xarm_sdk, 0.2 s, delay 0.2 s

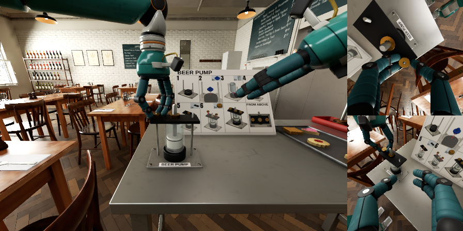R 461 -152 1057, 59 54 -60, 68 -73 0, 33, tips 0 -26 145, 12 24 146, -12 25 147. L 533 47 993, -1 0 -100, -75 66 0, 21, tips 0 20 145, 12 -18 146, -12 -19 146. Base. Head 0 17. Camera 202 0 1085, 96 0 -30, 0 -100 0
right.set_servo_cartesian([461.2, -151.8, 1057.4, 179.7, -53.1, 43.1])
right.set_gripper_position(224)
right.move_thumb(0.0, -25.7, 145.2)
right.move_index(11.5, 24.4, 146.2)
right.move_middle(-11.5, 24.8, 146.7)
left.set_servo_cartesian([533.2, 47.0, 992.9, 179.7, -0.5, -131.0])
left.set_gripper_position(143)
left.move_thumb(0.0, 19.8, 145.2)
left.move_index(11.5, -18.3, 146.3)
left.move_middle(-11.5, -18.6, 145.9)
base.move(0.0, 0.0, 0.0)
head.move(-0.1, 17.2)

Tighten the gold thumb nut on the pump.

right.set_servo_cartesian([461.1, -151.6, 1057.7, 179.8, -53.1, 43.0])
left.set_servo_cartesian([533.1, 46.2, 997.9, 179.5, -0.1, -78.2])
left.set_gripper_position(172)
left.move_thumb(0.0, 22.2, 145.3)
left.move_index(11.5, -20.8, 146.3)
left.move_middle(-11.5, -20.1, 145.9)
